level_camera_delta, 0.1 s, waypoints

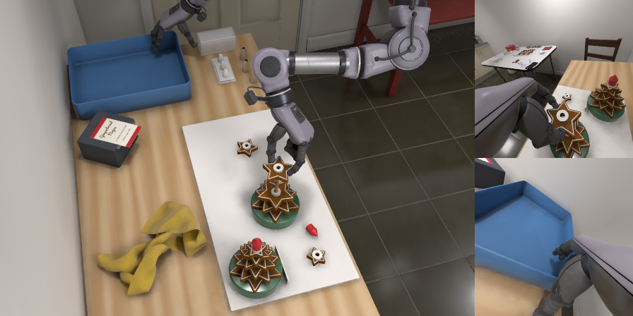R -204 1009 1266, 0 100 0, -100 0 -5, 96, tips 15 -12 123, 26 105 124, 5 106 125, -16 106 122, -40 102 103. L 95 888 693, -25 92 -30, -84 -5 53, 22, tips 14 -20 124, 23 -71 125, 5 -45 63, -12 -43 56, -28 -40 51. Base. Camera 1062, -1 78 63, 100 1 0

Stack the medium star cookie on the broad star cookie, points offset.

R500499500500500500500r500500500 L500501497499499500486t503483496i498517495m500500500r500500500l500500500 B500499501
